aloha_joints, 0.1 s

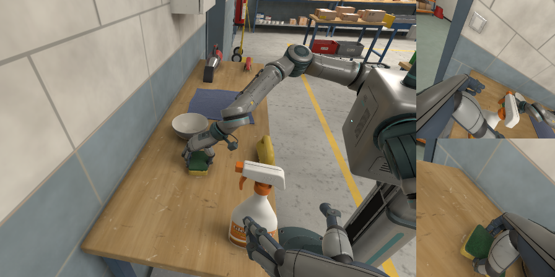R joints 103 -4 67 72 56 59 -127, 587 189 21, 5 1 -100, 93 36 6, 51, tips 15 14 122, 21 82 122, 3 78 123, -13 76 119, -27 75 107. L joints 144 130 87 108 -26 -114 88, 320 471 268, 30 -88 -37, -88 -40 26, 93, tips 15 10 122, 21 -104 119, 4 -105 123, -13 -106 119, -28 -101 98. Torso joints 746. Camera 369 677 553, 27 -74 -62, -93 -36 1
[2.515, 2.266, 1.523, 1.880, -0.450, -1.988, 1.540, 1.00, 0.015, 0.010, 0.122, 0.021, -0.104, 0.119, 0.004, -0.105, 0.123, -0.013, -0.106, 0.119, -0.028, -0.101, 0.098, 1.801, -0.074, 1.162, 1.263, 0.969, 1.031, -2.214, 0.55, 0.015, 0.014, 0.122, 0.021, 0.082, 0.122, 0.003, 0.078, 0.123, -0.013, 0.076, 0.119, -0.027, 0.075, 0.107, 0.746]

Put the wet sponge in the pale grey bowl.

[2.516, 2.263, 1.520, 1.877, -0.453, -1.986, 1.538, 1.00, 0.015, 0.010, 0.122, 0.021, -0.105, 0.119, 0.004, -0.106, 0.123, -0.013, -0.106, 0.119, -0.028, -0.101, 0.098, 1.744, -0.166, 1.176, 1.062, 1.037, 1.013, -2.334, 0.39, 0.015, 0.019, 0.121, 0.021, 0.081, 0.122, 0.004, 0.075, 0.123, -0.013, 0.074, 0.120, -0.027, 0.075, 0.107, 0.746]
